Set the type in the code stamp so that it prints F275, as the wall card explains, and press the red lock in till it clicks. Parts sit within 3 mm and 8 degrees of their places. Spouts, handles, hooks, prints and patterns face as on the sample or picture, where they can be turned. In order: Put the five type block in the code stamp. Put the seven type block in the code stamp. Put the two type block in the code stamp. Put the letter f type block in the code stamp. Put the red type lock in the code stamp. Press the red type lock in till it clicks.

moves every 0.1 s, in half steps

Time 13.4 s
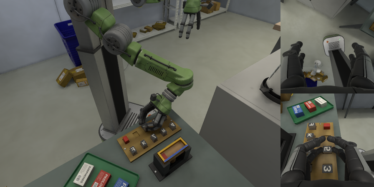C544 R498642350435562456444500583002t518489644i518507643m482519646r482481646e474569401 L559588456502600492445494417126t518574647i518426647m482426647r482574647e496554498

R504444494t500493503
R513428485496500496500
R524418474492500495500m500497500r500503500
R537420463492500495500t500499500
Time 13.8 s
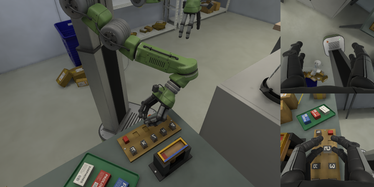C544 R501627347437562454444505583019t518482647i518517646m482520647r482480647e472563401 L558588456502600492445494417126t518574647i518426647m482426647r482574647e496554498

R549432452492500497500
R556446444492500497500m500496500r500504500
R562458439492500495500m500496499r500504499
R565474435490500495500e566484465
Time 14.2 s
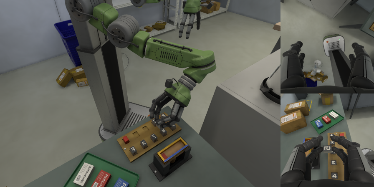C544 R511616337438561451444510582020t518482646i518518646m482520648r482480648e482559396 L558588456502600492445494417126t518574647i518426647m482426647r482574647e496554498

R563488435490500495500m500496498r500504498
R556502444m500495498r500505498
R545514457496498496500
R526522472498498496500
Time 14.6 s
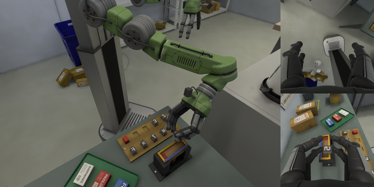C544 R526615322440560447445517582020t518482646i518518646m482520647r482480647e496558388 L559588456502600492445494417126t518574647i518426647m482426647r482574647e496554498

R511522489
R502514498m500495498r500505498
Rm500494498r500506498
hold
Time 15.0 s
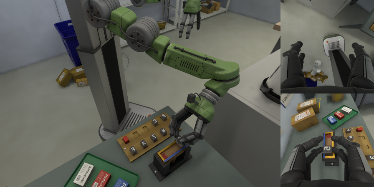C544 R527618320441560447445517582020t518482646i518518646m482519647r482481647e498559387 L558588456502600492445494417126t518574647i518426647m482426647r482574647e496554498

hold
hold
R500506504
R502510506m500493498r500507498
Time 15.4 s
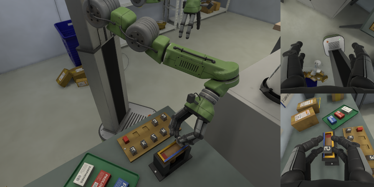C544 R528619320441561447445518581020t518482646i518518646m482519647r482481647e498559387 L559588456502600492445494417126t518574647i518426647m482426647r482574647e496554498

R500508506
R498506504
R498504504502500500500
R498502504504500502500
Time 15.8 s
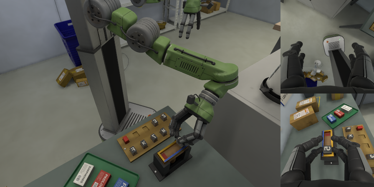C544 R528621321441561447445517582020t518482646i518518646m482519647r482481647e499559387 L559588456502600492445494417126t518574647i518426647m482426647r482574647e496554498

R500502500508500505500r500508497
R502504496513500509500m500492497
R504506496517500511500
R506508496517500511500
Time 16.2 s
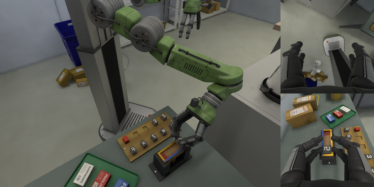C544 R529622321437561453444506583020t518482646i518518646m482518646r482480647e503557383 L559588456502600492445494417126t518574647i518426647m482426647r482574647e496554498

R504506498511500507500r500509497
R502504500
Rm500492498r500509498
Rr500510498
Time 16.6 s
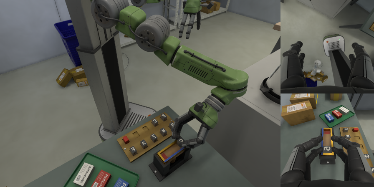C544 R529623320435561456444500583020t518482646i518518646m482519646r482481646e507556381 L559588456502600492445494417126t518574647i518426647m482426647r482574647e496554498

hold
hold
hold
Rt500497500i500503500m500494497r500507497
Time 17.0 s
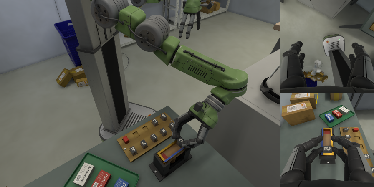C544 R529623320435561456444500583020t518482646i518518646m482519647r482481647e507556381 L559588456502600492445494417126t518574647i518426647m482426647r482574647e496554498

Rt500491500i500509500m500500498r500500497
Rt500487500i500513500m500507498r500493498
Rt500490500m500509499r500491498
Rm500509500r500490500
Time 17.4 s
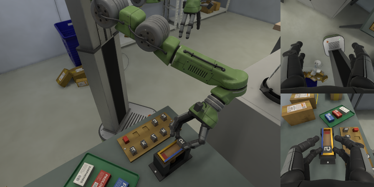C544 R529623320435561456444500583039t518472647i518527646m482522645r482478645e507556381 L559588456502600492445494417126t518574647i518426647m482426647r482574647e496554498

Rm500507501r500492501
Rr500495502
R498492502m500502501
R496482502
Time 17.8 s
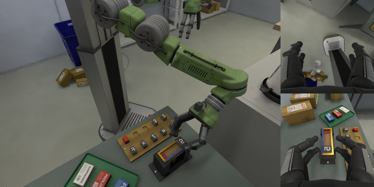C544 R529623320435561456444500583046t518469647i518531646m482530646r482469646e506556381 L559588456502600492445494417126t518574647i518426647m482426647r482574647e496554498

R487468509
R475458520
R452466536
R433482549500502502500
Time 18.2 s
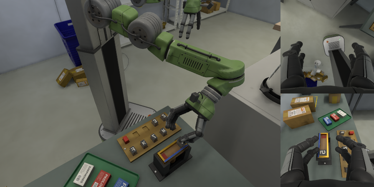C544 R524616324436562455444501583046t518469647i518531646m482531646r482468647e498555386 L559588456502600492445494417126t518574647i518426647m482426647r482574647e496554498

R428508553
R431536549498502504500
R445562540
R458574531
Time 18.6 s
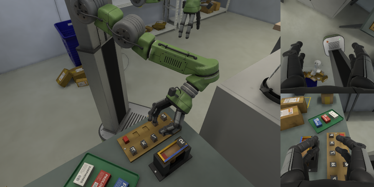C544 R510622335434561455444501583046t518469647i518531646m482531646r482469647e485559394 L558588456502600492445494417126t518574647i518426647m482426647r482574647e496554498

R473572520
R485564511
R492546507
R494530504
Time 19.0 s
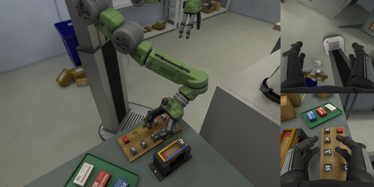C544 R506635338433560456445500583046t518469647i518531646m482531646r482469647e485565394 L559588456502600492445494417126t518574647i518426647m482426647r482574647e496554498

R496514502
hold
R500498500
hold
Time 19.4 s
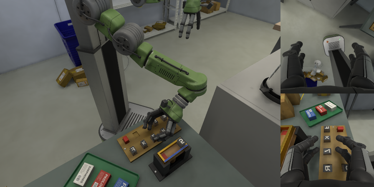C544 R506638338434560456444500583046t518469647i518531646m482531646r482469647e485566394 L558588456502600492445494417126t518574647i518426647m482426647r482574647e496554498

R500502500t500503500i500498500m500497500r500503500
R498514500t500505500i500495500m500495500r500505500
R498526502t500505500r500505500
R498524502t500504500i500495500m500496500r500505500
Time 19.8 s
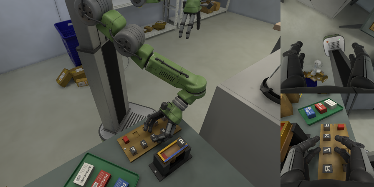C544 R506642338434560456445500583038t518474647i518527646m482527646r482473647e486567394 L559588456502600492445494417126t518574647i518426647m482426647r482574647e496554498

R500516500t500503499i500496499m500496499r500505499
Rt500507498i500491498m500491498r500510497
R498502500t500500501i500499500m500499500r500501500
Rt500499501r500498501
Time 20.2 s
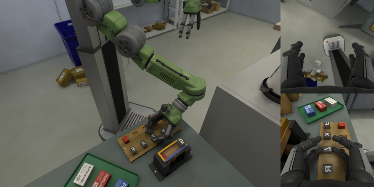C544 R506644338434560456445500583029t518477646i518522645m482522646r482479645e487568393 L559588456502600492445494417126t518574647i518426647m482426647r482574647e496554498

hold
Rt500503500i500499501m500499501r500501501
Rt500505500i500496501m500496501r500505500
Rt500505500
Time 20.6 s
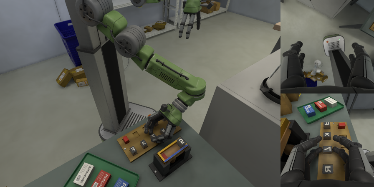C544 R506644338434560456444500583026t518479647i518522647m482522647r482479647e486568393 L559588456502600492445494417126t518574647i518426647m482426647r482574647e496554498

Rt500501500i500499500m500499500r500502500
Rt500504499i500494498m500493498r500507498
Rt500508497i500489496m500488496r500511496
Rt500509497i500487495m500486495r500514495
